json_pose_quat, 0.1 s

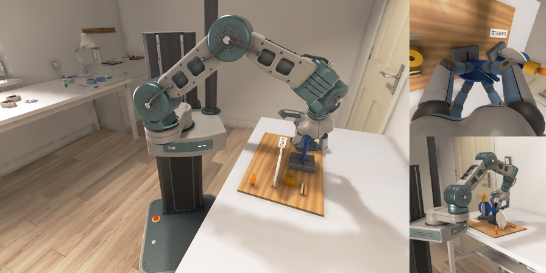R 233 464 128, -46 26 -85, -18 91 38, 32, tips 0 -26 157, 26 0 157, 0 26 157, -26 0 157. Base. Camera 846 27 503, -88 10 -47, 12 99 -1
{"arm": {"position": [0.233, 0.464, 0.128], "rotation": [0.219, 0.134, -0.952, -0.167], "gripper": 0.032, "thumb": [0.000, -0.026, 0.157], "index": [0.026, 0.000, 0.157], "middle": [0.000, 0.026, 0.157], "ring": [-0.026, 0.000, 0.157]}, "base": [0.000, 0.000, 0.000]}

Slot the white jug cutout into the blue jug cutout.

{"arm": {"position": [0.240, 0.460, 0.141], "gripper": 0.033, "middle": [0.000, 0.025, 0.157]}, "base": [0.000, 0.000, -0.001]}
